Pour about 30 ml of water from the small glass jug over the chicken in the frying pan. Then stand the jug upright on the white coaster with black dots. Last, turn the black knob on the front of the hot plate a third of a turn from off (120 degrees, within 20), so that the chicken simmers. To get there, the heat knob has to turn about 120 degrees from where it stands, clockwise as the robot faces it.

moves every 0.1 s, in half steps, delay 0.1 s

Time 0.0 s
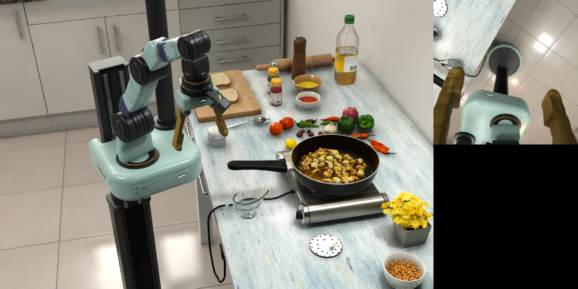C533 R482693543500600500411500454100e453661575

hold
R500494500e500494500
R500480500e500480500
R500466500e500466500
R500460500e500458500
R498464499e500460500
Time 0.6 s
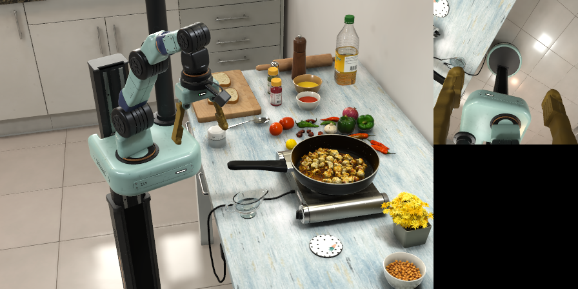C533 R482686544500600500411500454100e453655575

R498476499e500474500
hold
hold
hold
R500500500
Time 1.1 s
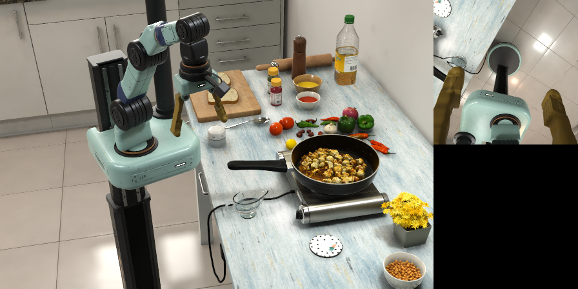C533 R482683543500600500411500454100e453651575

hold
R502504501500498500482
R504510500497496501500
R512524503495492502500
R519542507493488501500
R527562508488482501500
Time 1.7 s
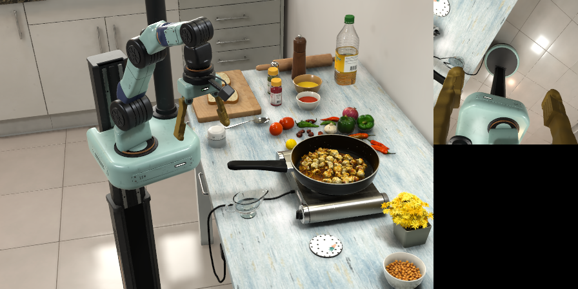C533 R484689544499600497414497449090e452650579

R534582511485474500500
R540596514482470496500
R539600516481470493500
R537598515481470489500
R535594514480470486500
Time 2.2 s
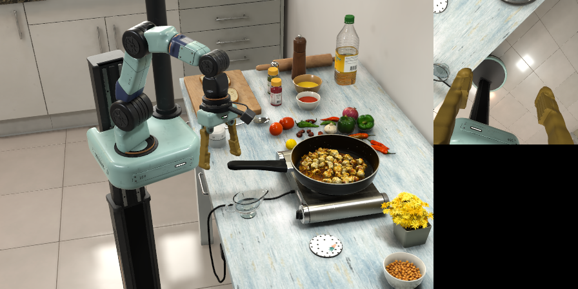C533 R494714548504598481430489430082e449648586

R534588513483470485500
R532582512485468484500
R527576513488466483500
R524570515490466484500
R520564518493464486500
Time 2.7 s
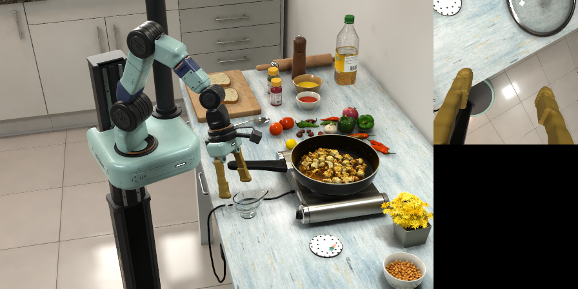C533 R502736551524593472452486413082e453649585

R515562520498464486500
R510558522501464487500
R505556527505464489500
R501554531509464491500
R497552536512464492500
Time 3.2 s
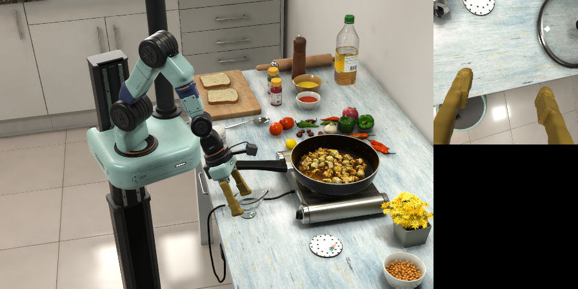C533 R505752558541590485482492402082e460653579

R491548538514464493500
R487544538515466491500
R484540539516466490500
R481536542516468490500
R478532543517468488500
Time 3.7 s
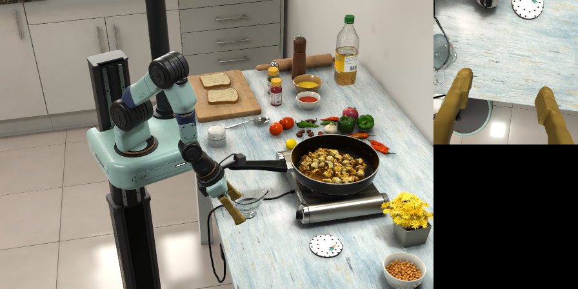C533 R501763569549586512514506401082e465662567

R478528543517468486500
R481526542516470483500
R481524542515472483500
R481520542514472480500
R483518541513474477500
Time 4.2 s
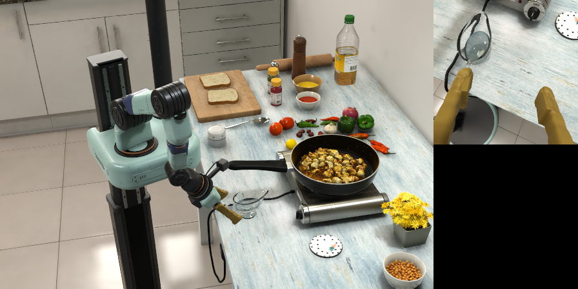C533 R496770580555574538543514411082e465676555

R488518541510476474500
R492518542507478470500
R495518540502480472500
R500518533498484475500
R502516525498490479500
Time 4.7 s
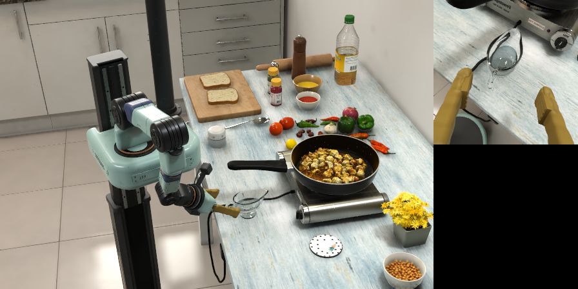C533 R494775591563557553562505422082e464693548

R501512516499494488500
R500506509498496495500
R500502504499498497500
hold
hold
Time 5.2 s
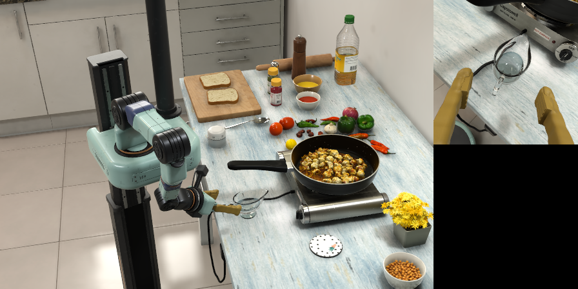C533 R495777593565553555565500424082e465697547

R504504502
R512508508500502500500
R524512515500506500500
R535518525500510500500
R543524531500512500500
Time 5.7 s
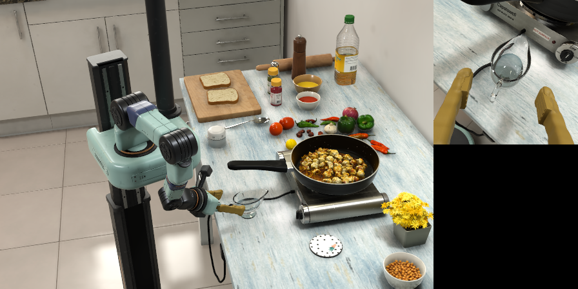C533 R500780596567553552562500421082e471701552

R547528533500512500500
R546526530500512500500
R538522527500510500500
R527516519
R517510510
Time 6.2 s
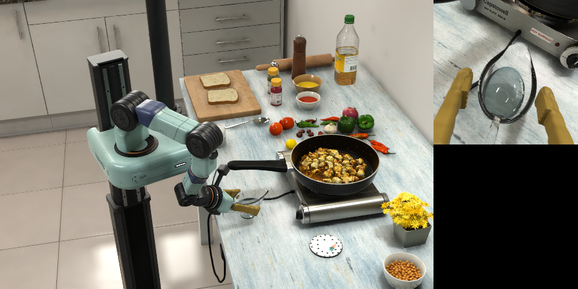C533 R510786604571553547555500416082e484707568

R507504503
R502500501
hold
hold
R500500500500500500470
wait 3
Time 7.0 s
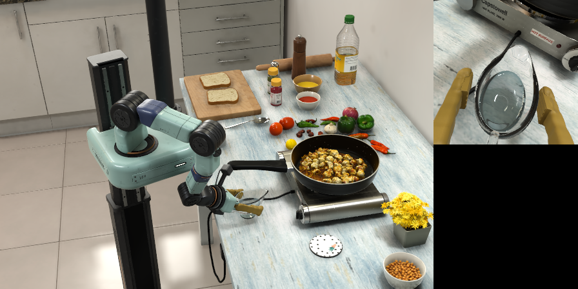C533 R512786605571553546555500416082e484707570

hold
hold
hold
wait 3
R500498500
R500496500
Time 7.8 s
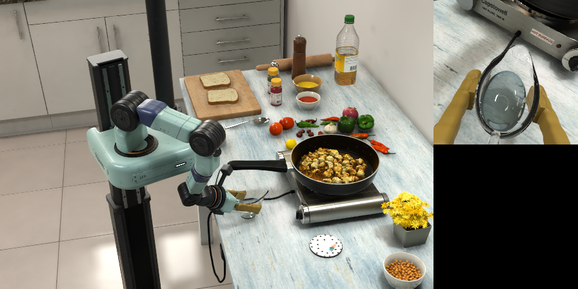C533 R512786605571553546555500416062e485707570

R502492496
R505488494
R512486488500498500500
R520484485
R527482479
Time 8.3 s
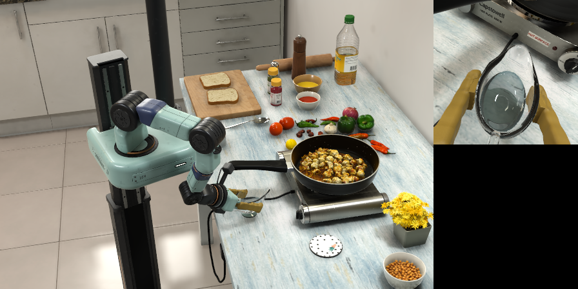C533 R514784603571553547555500417062e484703568

R535480477
R541476473
R546470473498504499500
R549464474498508499500
R551460480501512498500
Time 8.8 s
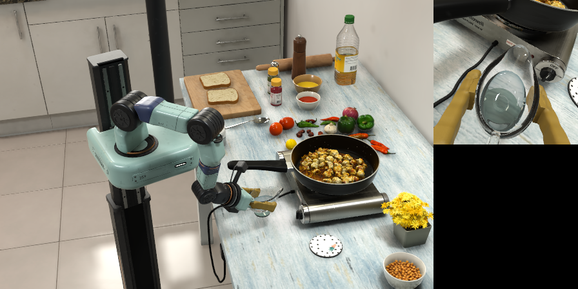C533 R524778596571553546554500416062e484694569

R548454487501516498500
R547448493501518498500
R543446502500522500500
R541446508500524500500
R537446515500524500500
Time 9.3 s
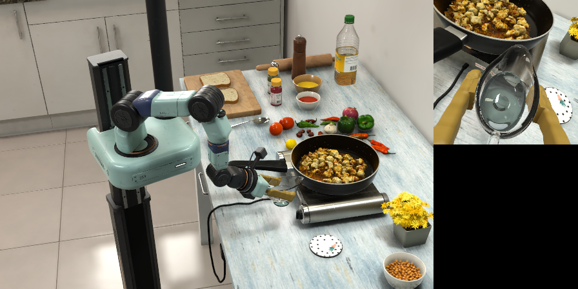C533 R537765594578554533539500408062e485681578

R534448522498524504500
R528456526497524512500
R523464526499520517500
R522472528500518520500
R522478528500516520500
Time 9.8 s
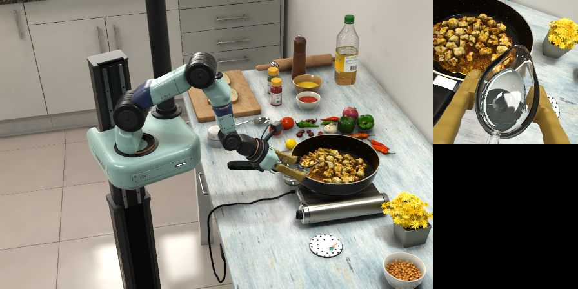C533 R545753600577562516519501402062e481668593

R520484529500512520500
R518492528501510518500
R519498526502506514500
R518502524502504510500
R514504517500502504500
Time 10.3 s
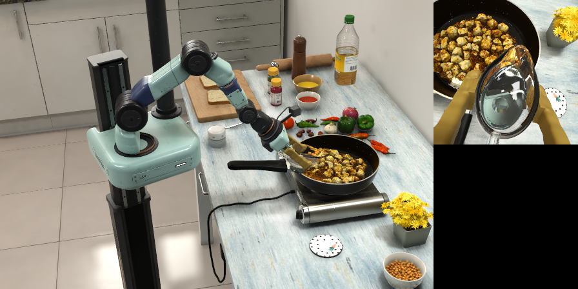C533 R551751608567574509509504400062e480668600

R508506512501500503500
R505502509
R503500503500500500500
hold
hold
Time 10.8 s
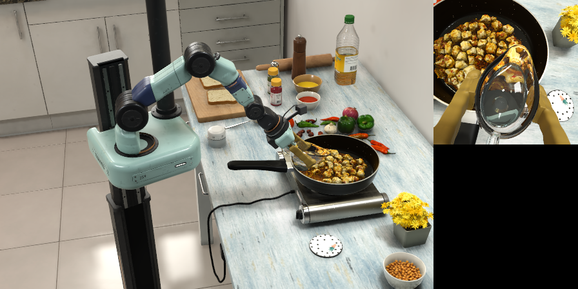C533 R553752611566575509508504400062e481669601

hold
hold
hold
hold
hold
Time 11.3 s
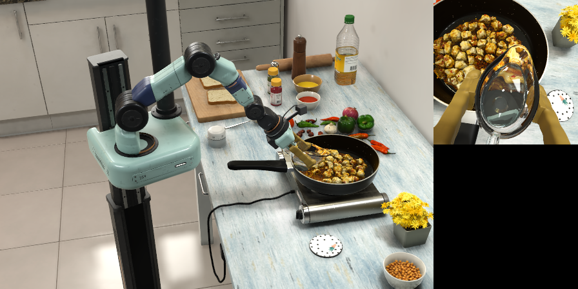C533 R553752611566575509508504400062e481669601

hold
hold
R498500499499500502500
hold
R498498499501500503500
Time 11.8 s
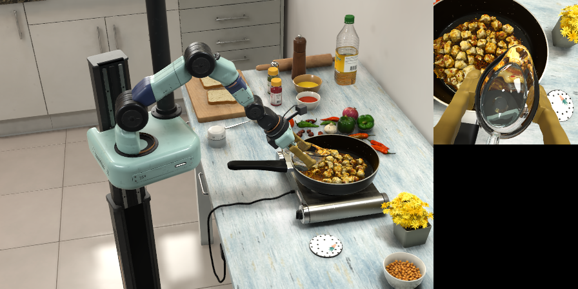C533 R553752611565575508508504400062e481669601

R498498499500500504500
R500500500500500509500
R497504501499500511500
R498504499500500509500
R500504500502500510500
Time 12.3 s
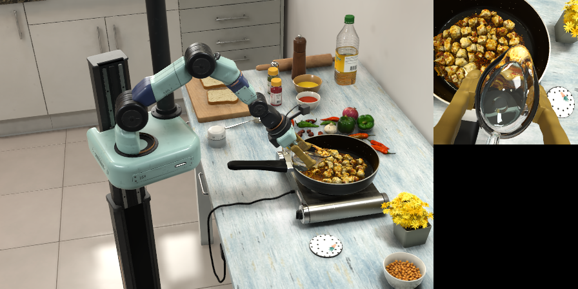C533 R553752611560580508508505400062e481670601

R500502500501500512500
R498502499502500510500
R498500499501500507500
R498500499500500504500
R500498500498500504500
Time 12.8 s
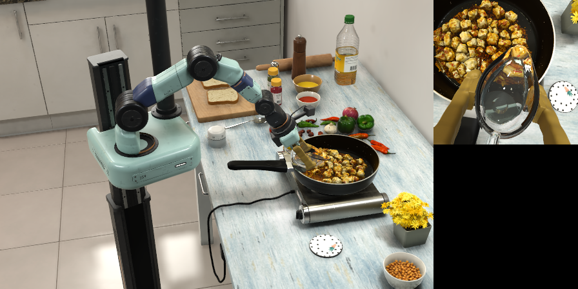C533 R553753610553584509507506400062e482672600

R500498500500500504500
hold
hold
R498500499499500502500
hold
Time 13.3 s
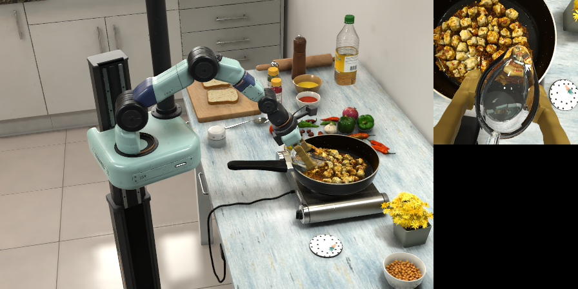C533 R553753610551586509507507400062e483672600

R497498501501500503500
hold
R500498500
R501498498499500502500
hold
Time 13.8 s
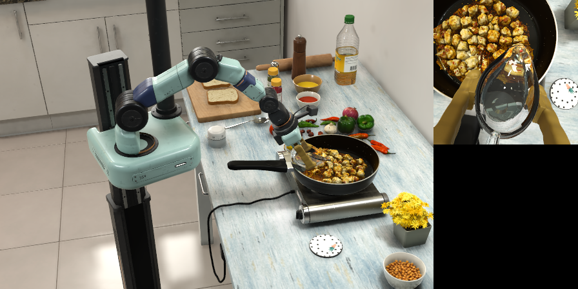C533 R553753611549587509507507400062e483673600

R498498499499500502500
R498500499501500503500
hold
R500498500
R498498499499500502500
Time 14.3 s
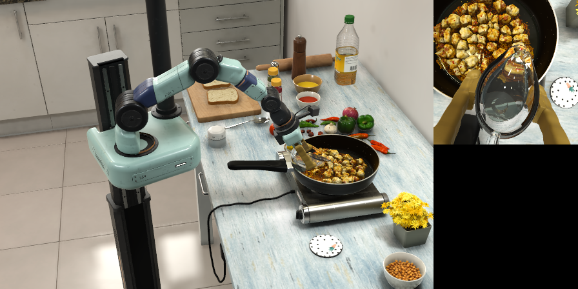C533 R553753610547588509506507400062e483673600

R498498499
R498498499501500503500
hold
R500498500499500502500
R500500500499500502500
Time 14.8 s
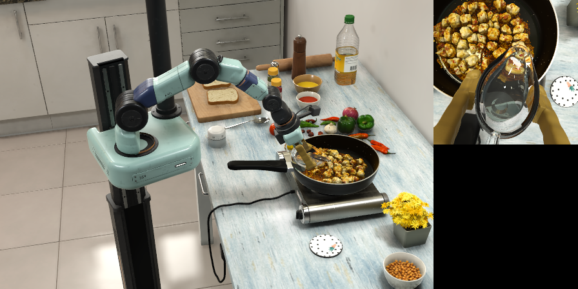C533 R553753610546588509506507400062e484674600

hold
R498498499501500503500
hold
hold
R500500500499500502500
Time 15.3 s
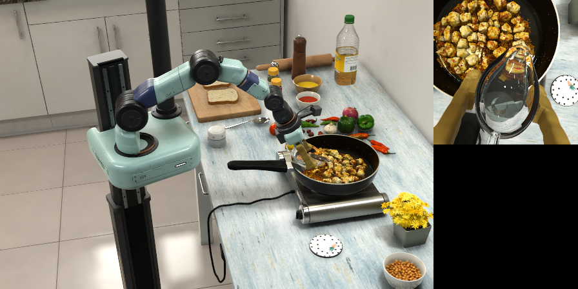C533 R553753610544589509506507400062e484674600

hold
R500498500501500503500
hold
hold
R498500499499500502500
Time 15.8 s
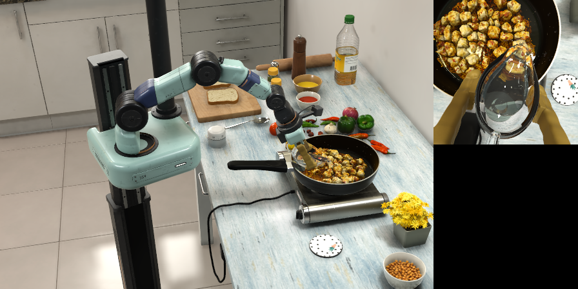C533 R553753610542590510506508400062e484675600

hold
R500500500501500503500
hold
hold
R498498499499500502500
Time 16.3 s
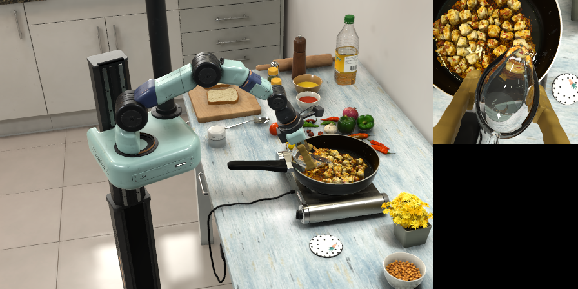C533 R554754610541591510506508401062e485676600

hold
R499498502499500502500
R500498500501500503500
hold
R498500499
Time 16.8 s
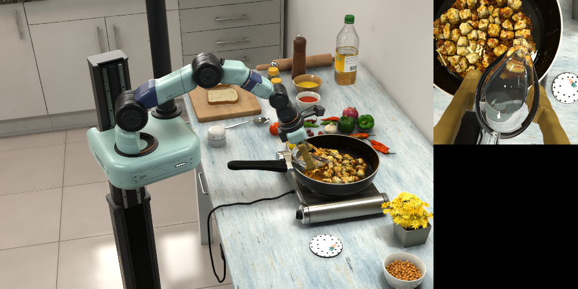C533 R554753611539592510506508400062e485677600

R498500499499500502500
hold
R500498500501500503500
hold
hold
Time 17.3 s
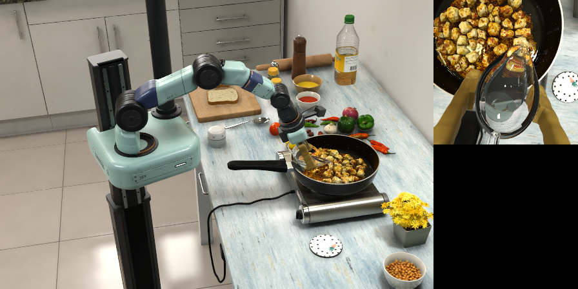C533 R554754610537592510506508401062e486678600

R498500499499500502500
hold
R499500502501500503500
R500500500501500503500
hold
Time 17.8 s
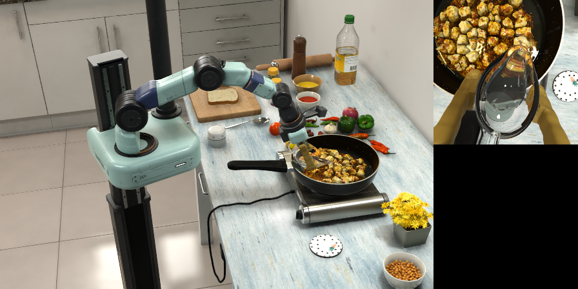C533 R554754611535593510506509401062e486679600

R498498499499500502500
hold
R500498500501500503500
R500498500
hold
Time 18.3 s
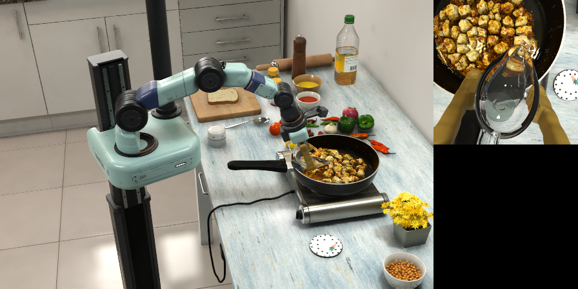C533 R554754610533594510505509401062e487680600

R500498500499500502500
hold
R498500499501500503500
hold
R500498500499500502500
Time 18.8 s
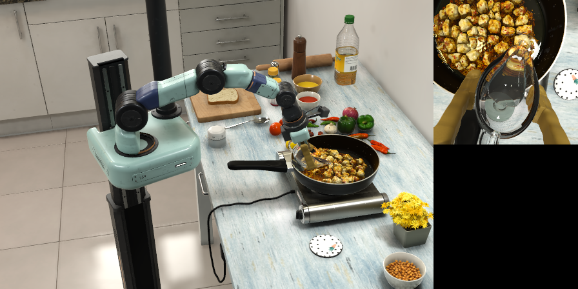C533 R554754610532594510505509401062e487681599

R500498500499500502500
hold
R498500499501500503500
hold
hold
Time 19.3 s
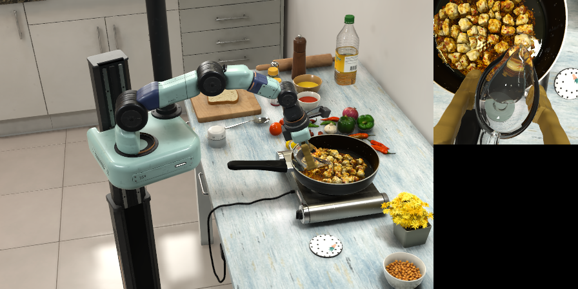C533 R554754610530595510505509401062e488683599

hold
hold
hold
hold
hold
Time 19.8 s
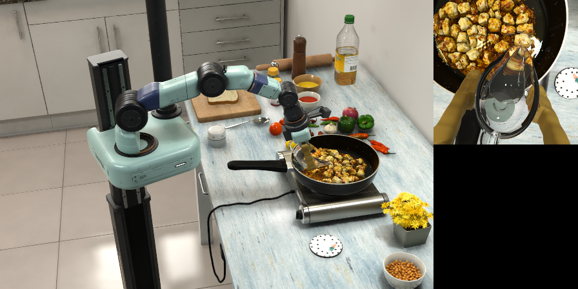C533 R554754610530595510505509401062e488683599

hold
hold
hold
hold
R497498501500500496500
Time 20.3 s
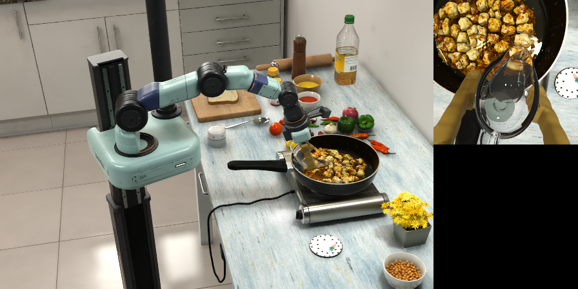C533 R554754610530595510505509401062e488683599

R497498501499500493500
R498496499499500488500
R498496499499500484500
R496496500499500482500
R496496500499500478500
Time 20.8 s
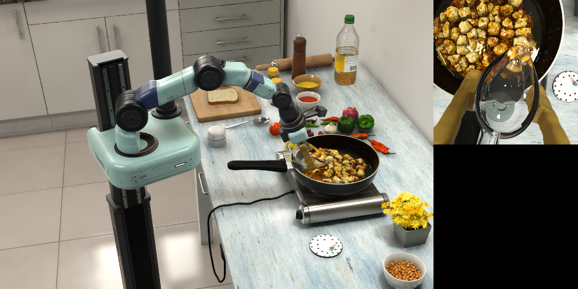C533 R554754611540591509506508400062e485676600

R498496499498500475500
R498496499499500473500
R498492499498500471500
R499490497497500472500
R498490490499502482500
